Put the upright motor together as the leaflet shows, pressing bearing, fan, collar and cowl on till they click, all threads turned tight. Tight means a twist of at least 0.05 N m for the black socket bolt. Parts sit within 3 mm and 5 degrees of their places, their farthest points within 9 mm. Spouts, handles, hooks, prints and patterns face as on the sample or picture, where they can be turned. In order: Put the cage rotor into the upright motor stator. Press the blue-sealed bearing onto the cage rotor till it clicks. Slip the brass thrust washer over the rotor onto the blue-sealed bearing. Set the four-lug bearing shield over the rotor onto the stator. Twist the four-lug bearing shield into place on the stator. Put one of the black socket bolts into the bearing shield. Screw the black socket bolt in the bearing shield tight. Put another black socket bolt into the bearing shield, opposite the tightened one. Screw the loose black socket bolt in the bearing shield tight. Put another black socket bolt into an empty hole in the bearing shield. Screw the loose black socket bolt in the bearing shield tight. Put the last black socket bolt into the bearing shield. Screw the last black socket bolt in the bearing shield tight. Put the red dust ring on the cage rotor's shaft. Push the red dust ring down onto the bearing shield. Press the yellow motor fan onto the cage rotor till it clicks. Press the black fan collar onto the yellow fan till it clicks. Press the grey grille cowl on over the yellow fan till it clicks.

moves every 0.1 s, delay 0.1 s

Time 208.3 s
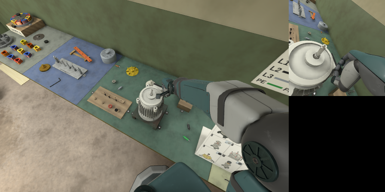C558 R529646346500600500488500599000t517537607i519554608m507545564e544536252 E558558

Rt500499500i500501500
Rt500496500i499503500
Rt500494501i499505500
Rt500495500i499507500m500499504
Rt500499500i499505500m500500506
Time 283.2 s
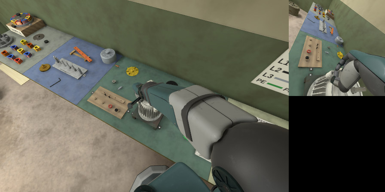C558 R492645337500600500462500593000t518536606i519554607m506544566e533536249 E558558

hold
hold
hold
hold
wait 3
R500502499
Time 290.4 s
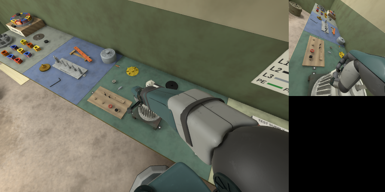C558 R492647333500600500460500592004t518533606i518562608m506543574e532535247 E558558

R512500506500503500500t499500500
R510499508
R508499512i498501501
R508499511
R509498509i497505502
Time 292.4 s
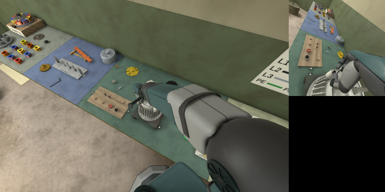C558 R492647338500600500462500593007t516531607i518562608m506543574e532537251 E558558

R496500491t502503498
R504500485t502504498
R509499488t501502500
R509499497500501500500
R510501503500502500500t500499501i501497499
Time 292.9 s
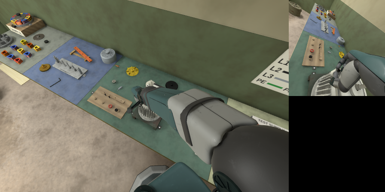C558 R492647333500600500461500592005t518534606i518564609m506543574e532535248 E558558

R511501504500502500500i501496498
R504500509i501496498
R496500515i500495498
R492500512i500498500
R491500503500499500500i500500501
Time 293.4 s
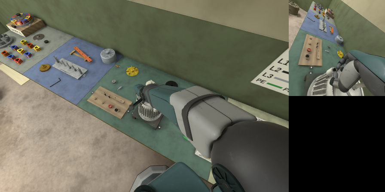C558 R494647337500600500463500593004t518533607i518560607m506543574e533536250 E558558

R491500498500498500500t500503499
R491500496500498500500t501503498
R496501491t502504498i500501500
R504500485t501504498
R509499488500501500500t501501499
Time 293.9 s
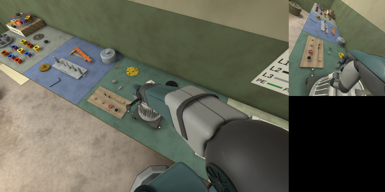C558 R491647336500600500461500592004t517532607i518561608m506543574e532536249 E558558

R509500497
R510501504500502500500t500499500i499499499
R511500506
R509499513500502501500
R505499520500502501500
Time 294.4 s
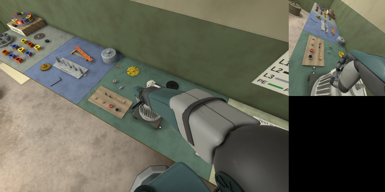C558 R494647334501600500462500592003t518533606i519561607m506543574e534535248 E558558

R503499517i498503502
R494500503500500501500
R486501498500498500500
R488501497500498500500t498502499
R495500491500498500500
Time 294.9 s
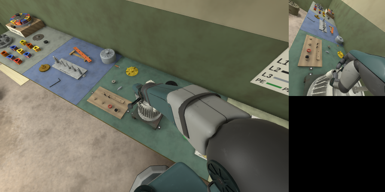C558 R492647338500600500462500592006t517531607i518561608m506543574e532537251 E558558

R501500485
R506500488500501500500t501501499
R509500497t501500500
R510500504500502500500i500499499
R512500506500503500500
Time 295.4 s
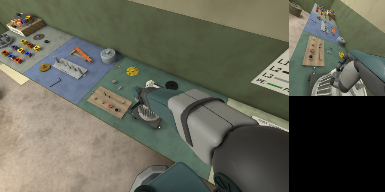C558 R492647333500600500461500592004t517533606i518562608m506543574e533535248 E558558

R511499508
R509499511
R508499511
hold
R499500499
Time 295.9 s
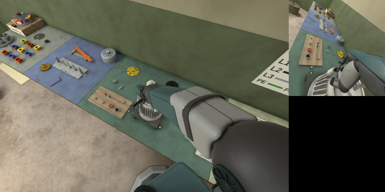C558 R495647336500600500463500593004t519533606i518561607m506543574e533536249 E558558

R497501499500500500500t496500500
Rt497500500
R498500499t497500500
Rt496500500
hold
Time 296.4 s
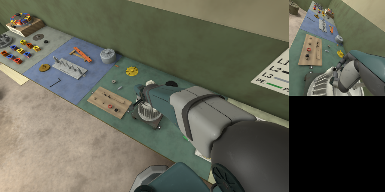C558 R494647336500600500463500593004t518533606i518561607m506543574e533536249 E558558

R500500500
hold
R500500501t499499500
R499500505
R497500508
R495500506
